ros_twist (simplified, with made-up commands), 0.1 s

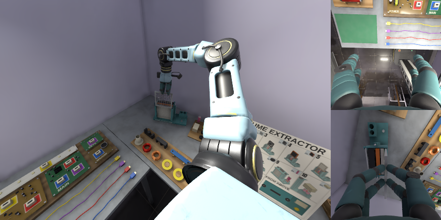R 476 -547 268, 0 1 -100, -41 91 0, 0, tips 19 -8 130, 19 8 131, -19 7 131, -19 -9 131. L 396 387 343, 0 0 -100, 0 -100 0, 112, tips 19 66 131, 19 -66 131, -19 -66 131, -19 66 131. Base. Head -52 40. Camera 105 -67 631, 47 -60 -65, -79 -62 0

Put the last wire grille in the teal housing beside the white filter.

right_twist: {linear: {x: -0.002, y: -0.003, z: -0.022}, angular: {x: 0.00, y: 0.00, z: 0.00}}
right_gripper: {position: 0.000}
right_thumb: {thumb_x: 0.000, thumb_y: 0.000, thumb_z: 0.000}
right_index: {index_x: 0.000, index_y: 0.000, index_z: 0.000}
right_middle: {middle_x: 0.000, middle_y: 0.000, middle_z: 0.000}
right_ring: {ring_x: 0.000, ring_y: 0.000, ring_z: 0.000}
left_twist: {linear: {x: 0.000, y: 0.000, z: 0.000}, angular: {x: 0.00, y: 0.00, z: 0.00}}
left_gripper: {position: 0.112}
left_thumb: {thumb_x: 0.000, thumb_y: 0.000, thumb_z: 0.000}
left_index: {index_x: 0.000, index_y: 0.000, index_z: 0.000}
left_middle: {middle_x: 0.000, middle_y: 0.000, middle_z: 0.000}
left_ring: {ring_x: 0.000, ring_y: 0.000, ring_z: 0.000}
cmd_vel: {linear: {x: 0.000, y: 0.000}, angular: {z: 0.00}}
head: {pan: 0.00, tilt: 0.00}
